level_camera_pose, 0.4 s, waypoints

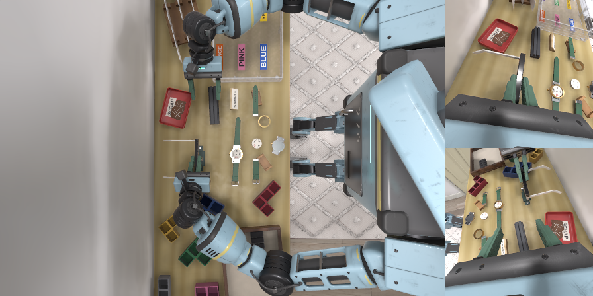R -87 815 174, 1 70 -72, -100 1 0, 70. L -128 880 -35, 1 70 71, 100 0 -1, 12. Base. Camera 1810, -4 100 1, 100 4 0
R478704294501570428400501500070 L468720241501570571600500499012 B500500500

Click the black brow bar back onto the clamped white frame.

L468727241501570571600500499000
